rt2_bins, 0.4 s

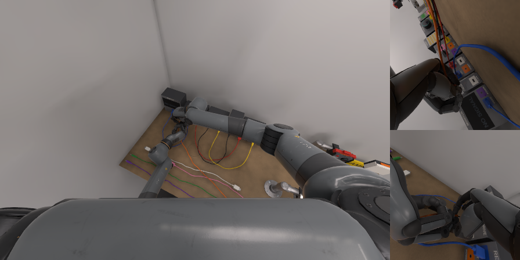R 578 95 896, 0 7 -100, 51 86 6, 0, tips 17 35 107, 25 54 109, 6 45 64, -14 43 57. L 553 97 902, 99 9 -12, -9 100 1, 0, tips 20 -39 124, 24 -56 122, 6 -50 120, -12 -33 68. Base. Head 0 58. Camera 119 0 1547, 53 0 -85, 0 -100 0

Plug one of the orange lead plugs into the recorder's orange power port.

0 128 128 129 128 128 128 255 125 119 132 129 137 134 128 128 128 128 128 128 128 128 129 128 128 128 255 128 128 128 128 128 128 128 128 128 128 128 128 128 128 128 128 128
